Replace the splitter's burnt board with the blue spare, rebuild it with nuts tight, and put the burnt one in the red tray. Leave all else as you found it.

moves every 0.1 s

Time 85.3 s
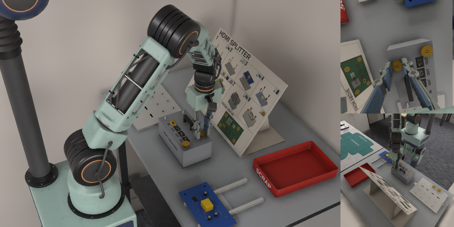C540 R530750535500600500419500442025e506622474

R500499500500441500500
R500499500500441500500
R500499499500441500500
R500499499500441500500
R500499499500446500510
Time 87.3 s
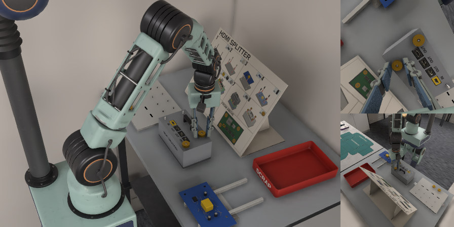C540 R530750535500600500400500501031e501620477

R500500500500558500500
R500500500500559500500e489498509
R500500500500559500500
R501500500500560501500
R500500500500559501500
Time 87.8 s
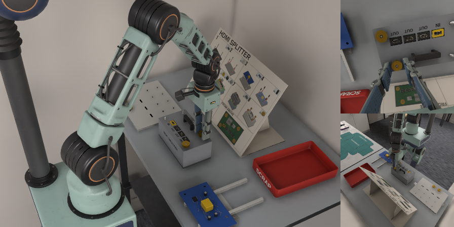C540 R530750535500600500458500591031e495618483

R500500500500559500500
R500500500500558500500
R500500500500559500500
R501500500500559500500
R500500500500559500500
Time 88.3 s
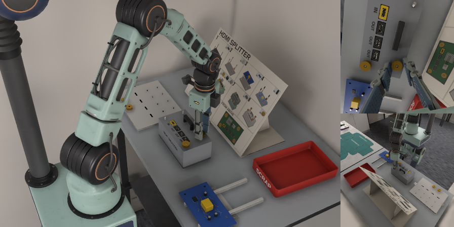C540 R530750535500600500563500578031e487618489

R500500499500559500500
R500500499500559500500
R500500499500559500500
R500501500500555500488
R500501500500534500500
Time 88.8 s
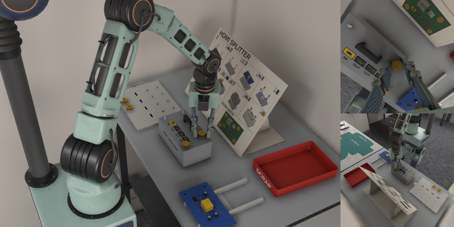C540 R530750535500600500599500484026e480619496

hold
R501499500500501500500
R501499500500496500500
R501499500500475500500
R501499500500452500500
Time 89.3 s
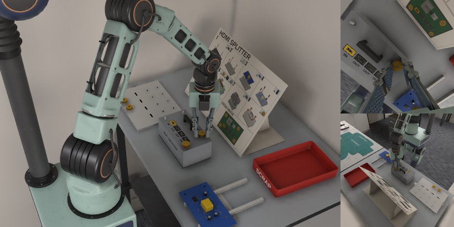C540 R530750535500600500600500506024e480619495

R501499500500443500500
R501499500500442499500
R500499500500440499500
R500499500500441500500
R500499500500441500500
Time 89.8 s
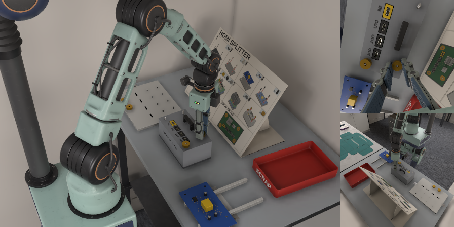C540 R530750535500600500538500592023e487618489

R500499500500441500500
R500499500500441500500
R500499500500440500500
R500499500500441500500
R500499500500441500500e516502486
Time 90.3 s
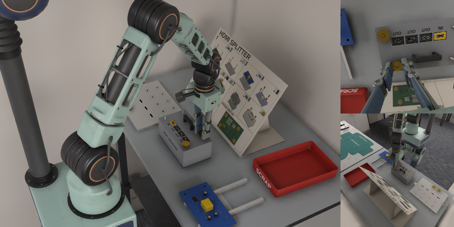C540 R530750535500600500433500575023e494618483

R500499500500441500500
R499499500500441500500
R499499500500441500500
R499499500500441500500
R499499500500441499500
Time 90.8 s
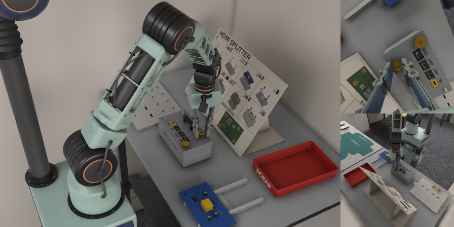C540 R530750535500600500404500472023e503620476

R499499500500442499500
R499499500500441500500
R500499499500440500500
R500499499500441500500
R500499499500441500500
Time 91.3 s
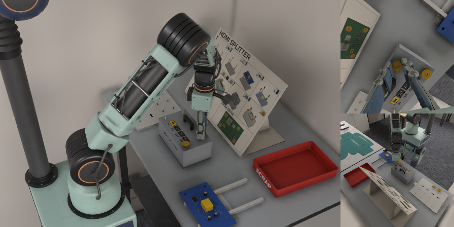C540 R530750535500600500484500401023e511624470

R500499499500442500500
R500499499500445500510
R500499499500466500507
R500499499500488500500
hold
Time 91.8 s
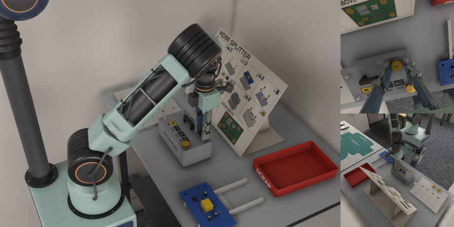C540 R530750534500600500547500411031e517628465

hold
hold
R499500501500525500500
R499500501500550500500e488491510
R500500500500558500500
R500500499500559500500
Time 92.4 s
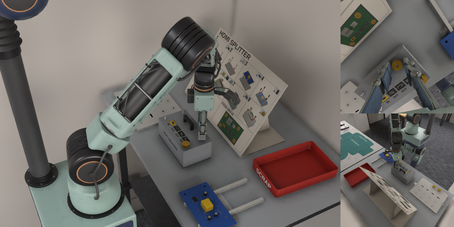C540 R530750535500600500500500400031e512625468

R500499500500559500500
R500500501500560500500
R500500500500560501500
R500500501501559500500
R500500500500559500500
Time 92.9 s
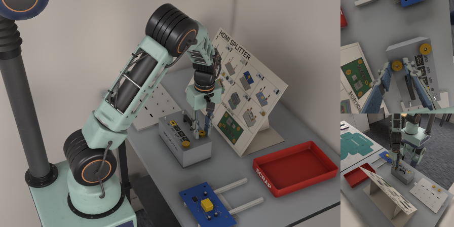C540 R530750535500600500405500467031e503620475

R500500500500559500500
R500500500500559500500
R500500500500558500500
R500500501500559500500
R501500500500558501500
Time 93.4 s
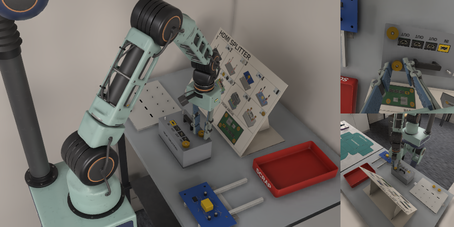C540 R530750535501600500422500563031e495618482

R501500500500558501500
R500500500500559500500
R500500500500559500500
R500500500500559500500
R501500500500559500500
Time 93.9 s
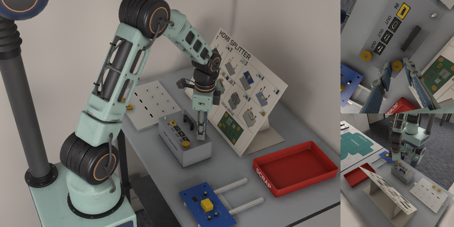C540 R530750535500600500533500594031e488618488

R500500500500560500500
R500500499500559500500e489501509
R500500499500559500500
R500500499500558500500
R500500500500555500488
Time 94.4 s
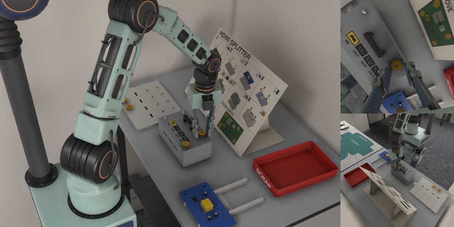C540 R530750534500600500599500511031e481619494

R500500500500535500500
hold
hold
R501500500500496500500
R501500500500475500500
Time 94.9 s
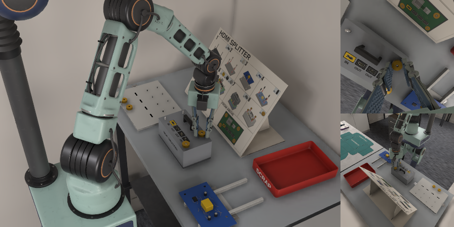C540 R530750534500600500598500482025e479619496

R501500500500452499500
R501500501500442499500
R501500501500442500500
R500500501500441500500
R500500501500440500500
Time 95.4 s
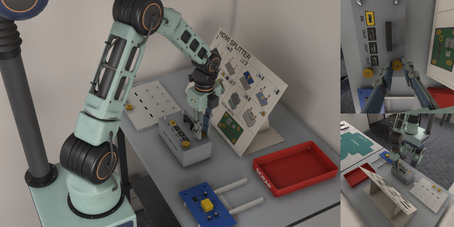C540 R530750534500600500567500574025e486618490

R500500501500441500500
R500500501500441500500
R499500501500440500500
R499500500500441500500
R499500500500442500500
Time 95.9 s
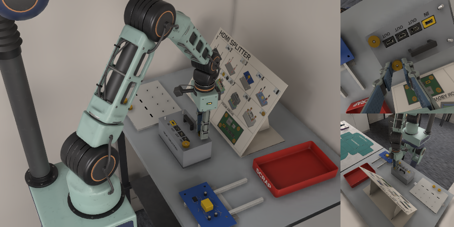C540 R530750535500600500462500592025e493618484

R499500500500441500500
R499500500500441500500
R499500500500441500500
R499500499499441500500e516504486
R499500499500441499500
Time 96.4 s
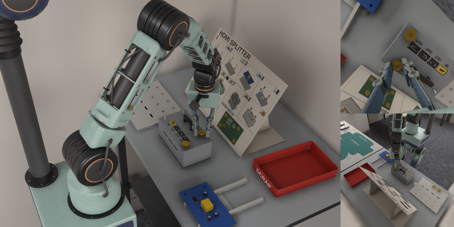C540 R530750535500600500400500506025e501620478

R499500499500440500500
R500500499500441500500
R500499499500441500500
R500499499500441500500
R500499499500442499500
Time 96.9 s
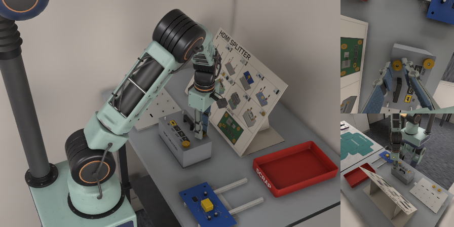C540 R530750535500600500452500412025e509623471

R500499499500441499500
R501499499500442500500
R501499499500445500510
R501499499500465500506
hold
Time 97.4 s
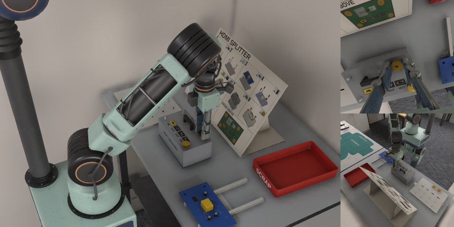C540 R530750534500600500542500409029e517628464

hold
hold
R500501500500500500500
hold
hold
hold
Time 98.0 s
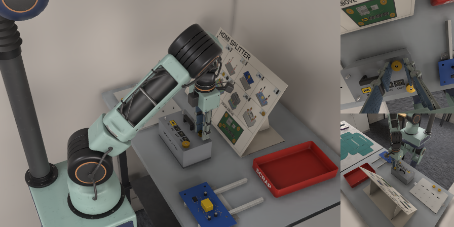C540 R530750534500600500546500411031e517628465

R499500501500525500500
R499500501500550500500
R499499500500559500500
R500499500500559501500
R500500500500558500500
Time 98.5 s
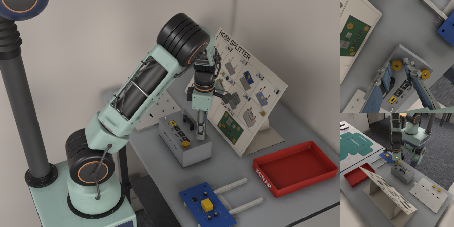C540 R530750534500600500467500406031e510623470

R500500501500560500500
R500500500500559500500
R501500500500559500500e488495510
R500500500500559500500
R500500500500559500500
